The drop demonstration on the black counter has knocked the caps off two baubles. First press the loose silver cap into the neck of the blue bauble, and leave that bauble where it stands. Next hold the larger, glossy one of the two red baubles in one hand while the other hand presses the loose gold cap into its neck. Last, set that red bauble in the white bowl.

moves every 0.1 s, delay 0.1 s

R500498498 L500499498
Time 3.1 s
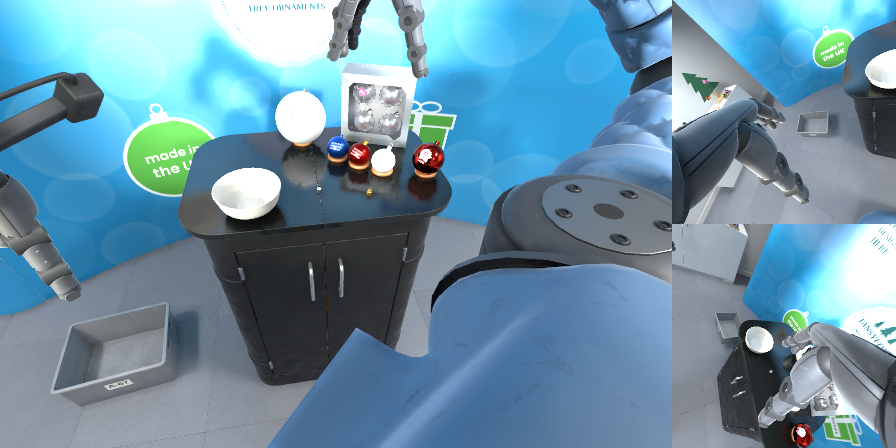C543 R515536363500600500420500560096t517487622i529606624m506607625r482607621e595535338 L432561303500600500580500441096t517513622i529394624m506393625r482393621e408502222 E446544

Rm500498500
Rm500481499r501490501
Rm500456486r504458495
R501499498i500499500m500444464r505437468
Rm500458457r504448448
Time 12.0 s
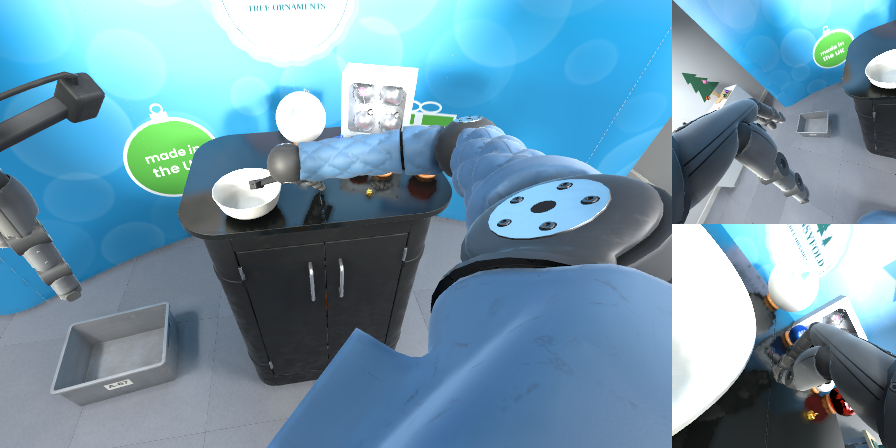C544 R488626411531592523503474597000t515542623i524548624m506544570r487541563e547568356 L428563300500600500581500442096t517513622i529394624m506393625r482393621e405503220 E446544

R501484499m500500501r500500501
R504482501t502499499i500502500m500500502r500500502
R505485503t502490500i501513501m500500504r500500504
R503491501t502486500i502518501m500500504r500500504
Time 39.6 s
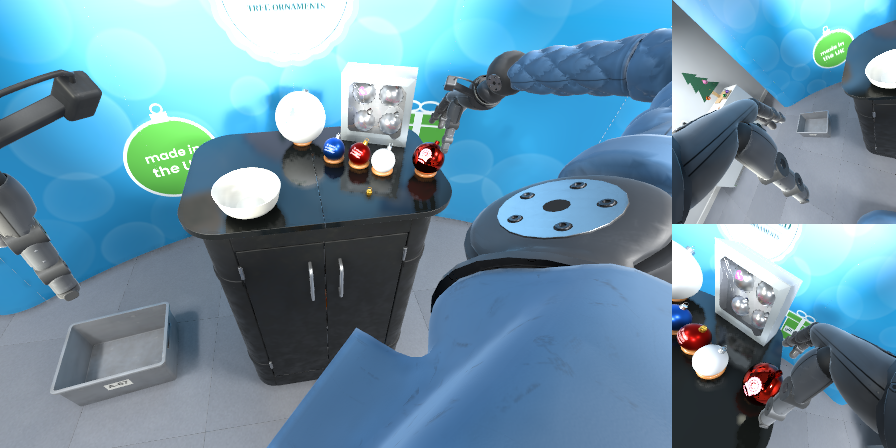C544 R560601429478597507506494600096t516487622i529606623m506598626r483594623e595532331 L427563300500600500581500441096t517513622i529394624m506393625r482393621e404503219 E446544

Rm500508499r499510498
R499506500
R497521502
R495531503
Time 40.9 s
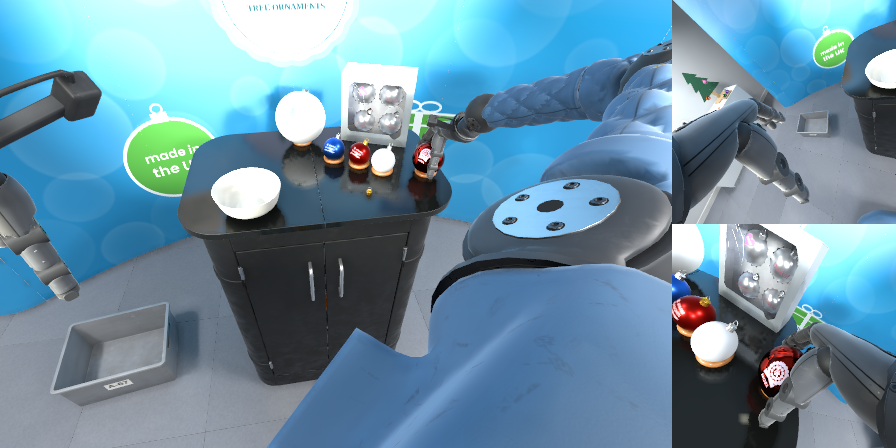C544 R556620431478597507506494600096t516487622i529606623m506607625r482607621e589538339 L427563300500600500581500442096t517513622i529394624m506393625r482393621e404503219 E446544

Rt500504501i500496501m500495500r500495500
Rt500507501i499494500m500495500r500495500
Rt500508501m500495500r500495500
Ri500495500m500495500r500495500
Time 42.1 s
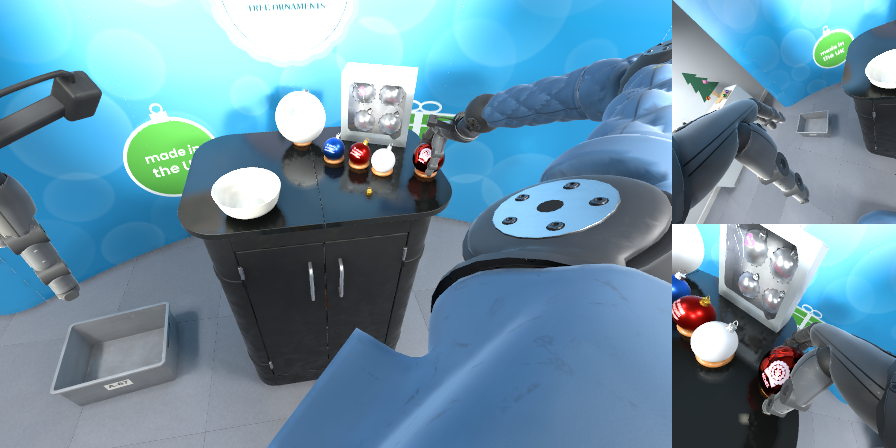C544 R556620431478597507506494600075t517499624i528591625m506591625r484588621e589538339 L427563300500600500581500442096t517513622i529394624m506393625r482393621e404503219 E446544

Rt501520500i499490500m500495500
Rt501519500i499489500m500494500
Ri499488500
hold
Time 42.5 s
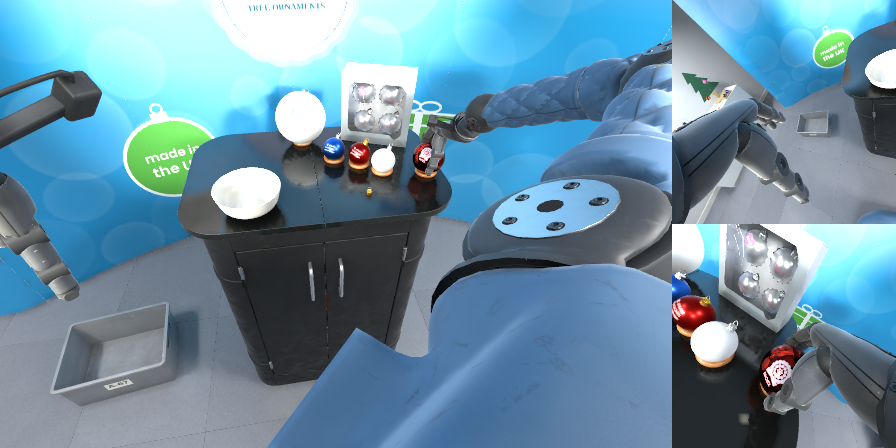C544 R556620431478597507506494600071t516503624i528590625m506592625r484585621e589538339 L427563300500600500581500442096t517513622i529394624m506393625r482393621e404503219 E446544

Rt502517500
R500493498 L500500499500499498500
R499485498500499501500 L500501501500497494500
R498476497 L499502503500495489500
R497469496499498501500e508497492 L498503504500494486500
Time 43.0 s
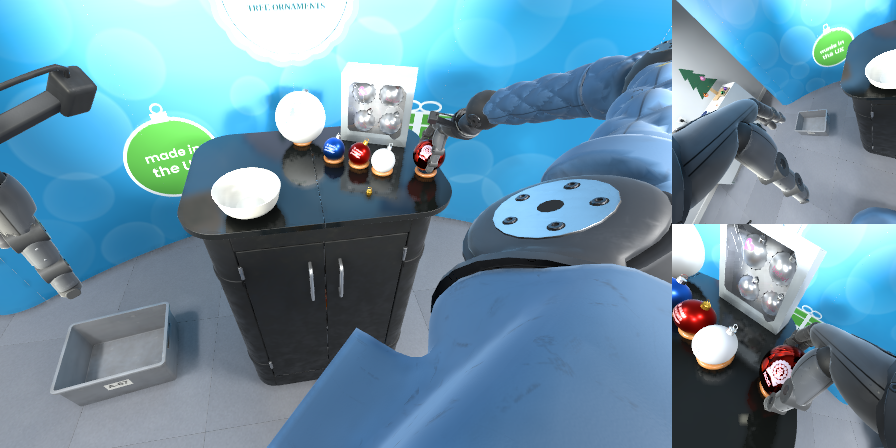C544 R555618431478597507505494600071t516503624i528590625m506592625r484585621e589537338 L427563300504600500582496443096t517513622i529394624m506393625r482393621e404504219 E446544

R494465494499497501500 L498504505500493484500
R491465492499497501500 L498504505500493484500
R485469487498496502500 L498505505500493484500
R476474481497494503500 L498504505501492484500
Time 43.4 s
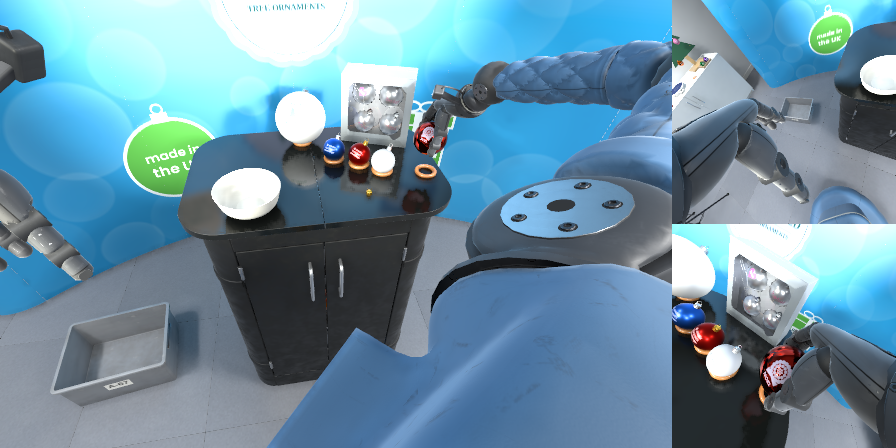C544 R553604429476597505502495600071t516503624i528590625m506592625r484585621e593534334 L427565304527596501584476452096t517513622i529394623m506393625r482393621e399511220 E446544

R470479477497492503500 L498504505500492484500
R466484474497492503500 L499505505500493484500
R464487473497492503500 L499505505500493484500
R464488472497492504500 L498505505500492484500
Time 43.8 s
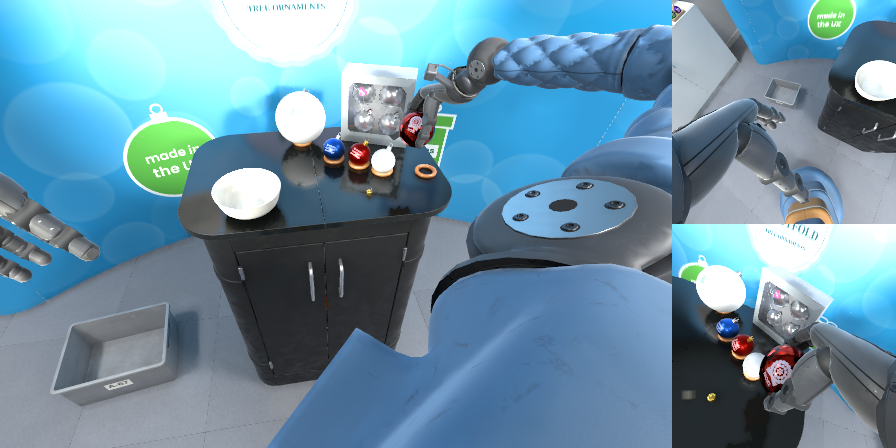C543 R546594421472596498492500600071t516503624i528590625m506592625r484585621e600530332 L432566309550586505580456461096t517513622i529394623m506393625r482393621e399517223 E446544

R464487472497492504500 L499505505500492484500
R464487472497491503500 L500505504500493484500
R464487472497492503500 L500506505500493484500e496515499
R464488473497492504500 L500506505501493484500e496515499
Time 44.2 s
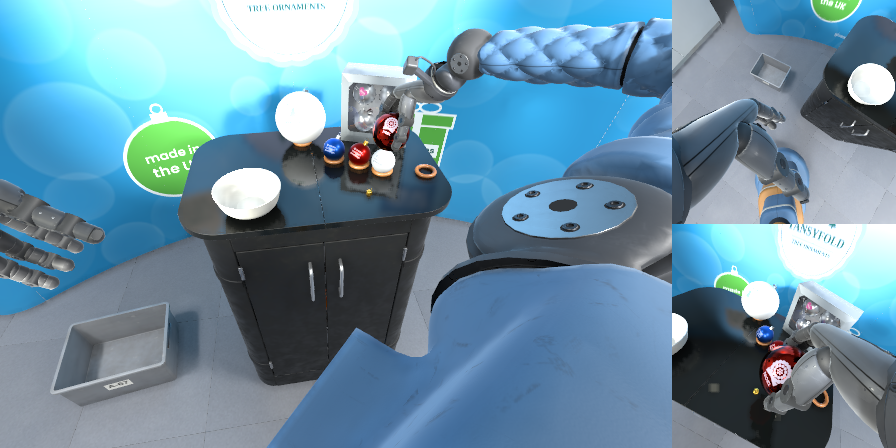C544 R524590408469594490478503598071t516503624i528590625m506592625r484585621e596531330 L427570310569571512571436471096t517513622i529394623m506393625r482393621e393527220 E446544

R464488473497492504500 L501505505501493484500e496520500
R464487472497492504500 L501505505500492484500e497519501
R464488472497492503500 L501506505499492484500e498520501
R464488472497492503500 L502505505500493484500
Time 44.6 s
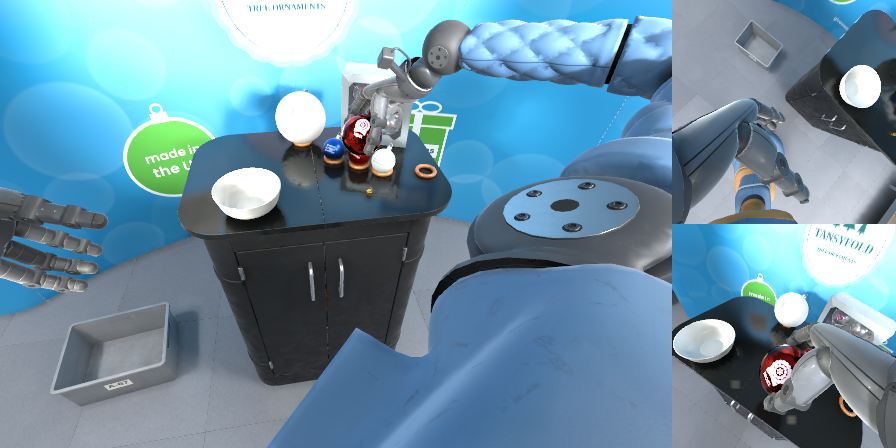C544 R508585396465592482467506594071t516503624i528590625m506592625r484585621e594532333 L428572313583552521556420478096t517513622i529394623m506393625r482393621e392534219 E446544

R465490472497492503500 L502506505500493484500
R467491472497492503500 L502506505500493485500
R468492472497492503500 L504506505500493484500
R469493472497493503500 L504506506500492484500
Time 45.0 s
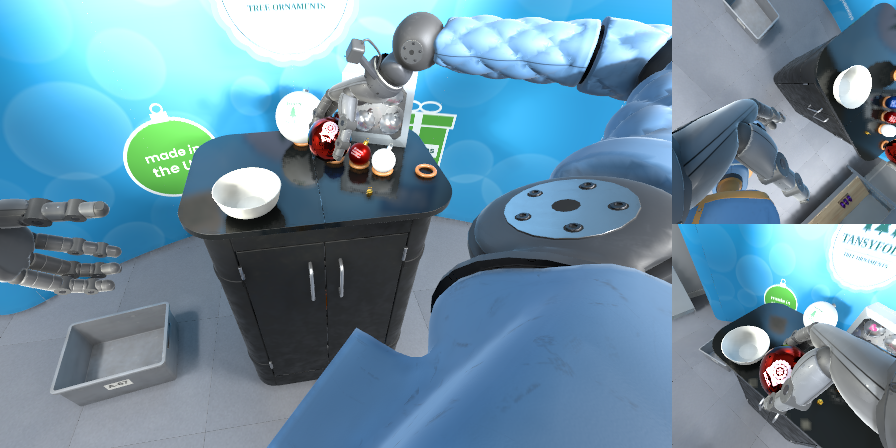C544 R492581383464589473455509589071t516503624i528590625m506592625r484585621e590535337 L429575317590531530537409483096t517513622i529394623m506393625r482393621e391543219 E446544

R469494472497494503500 L503506506500492484500
R470495472497494503500 L504506505500493484500
R471496472498493503500 L505505505500493484500
R471496473498493503500 L505506506500493484500
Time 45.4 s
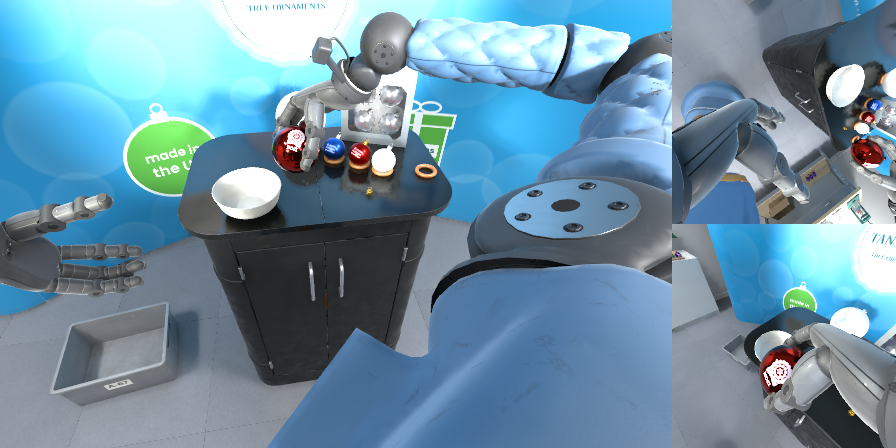C544 R478579371464586465446511583071t516503624i528590625m506592625r484585621e584538343 L431577321591508541515402487096t517513622i529394623m506393625r482393621e391553218 E446544

R470496472497494503500 L506506506500492484500
R470496472498494503500 L506506506500492484500
R471496472498493503500 L506505506501493484500
R471496472498493503500 L506505506500493484500e507520499
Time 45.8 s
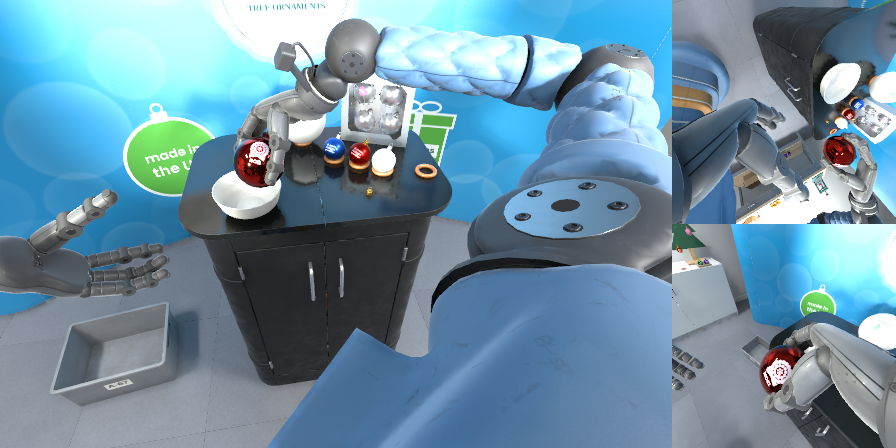C544 R465578359464584459437511577071t516503624i528590625m506592625r484585621e576543349 L433579324585486551492401487096t517513622i529394623m506393625r482393621e393563217 E446544

R471495472498494503500 L506505506500492484500e507519499
R471495472497494503500e471509512 L506506506500492484500
R474496475498495502500e472507511 L507506505500493484500
R480497481499496502500 L507505506500493484500
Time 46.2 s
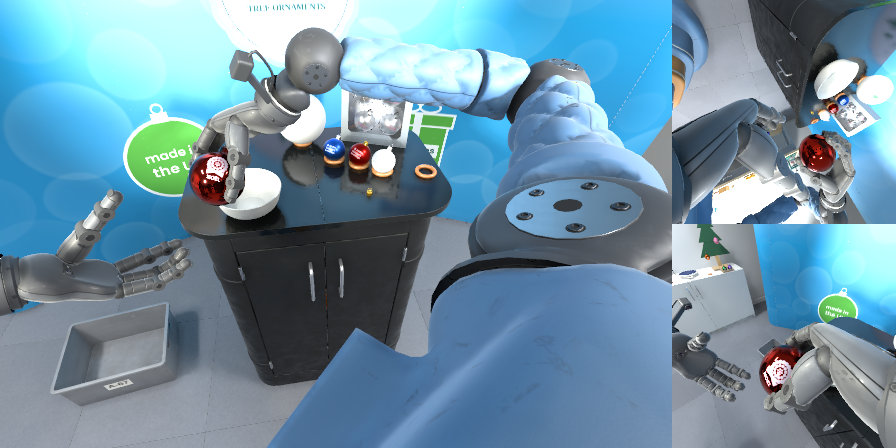C544 R452577347465580452429511570071t516503624i528590625m506592625r484585621e564548355 L435582328572466561469406485096t517513622i529394623m506393625r482393621e396573216 E446544

R488498488499497501500 L506505505500493486500
R496497494 L505501503500495489500
R500498497 L504501501500497493500
Rt503517500i499487500
